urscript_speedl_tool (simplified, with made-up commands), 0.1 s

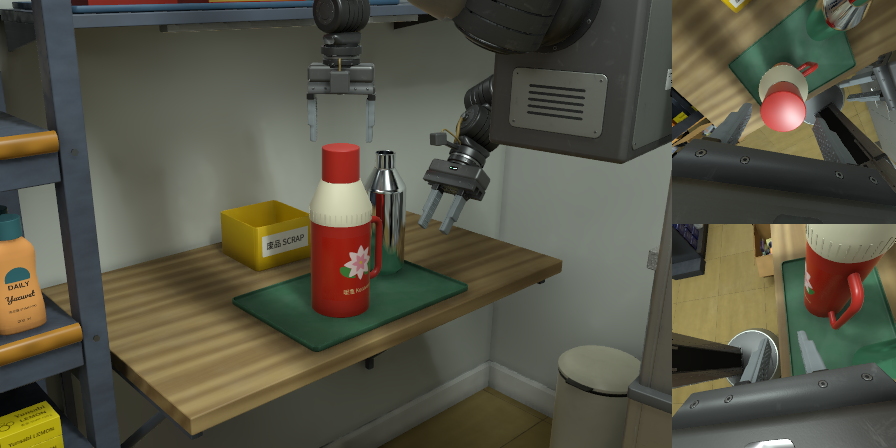R 183 426 1262, -45 76 -47, -72 0 69, 38. L 10 255 1246, 0 100 0, 100 0 -9, 86. Base. Camera 588, 0 32 95, 100 0 0

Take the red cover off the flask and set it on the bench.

right: speedl(in_tool([-0.009, 0.054, 0.094, -1.35, 0.47, 1.32]), a=5)
right: rq_move(167)
left: speedl(in_tool([0.000, 0.000, 0.000, 0.00, 0.00, 0.00]), a=5)
left: rq_move(56)
set_base([0.000, 0.000, 0.00])
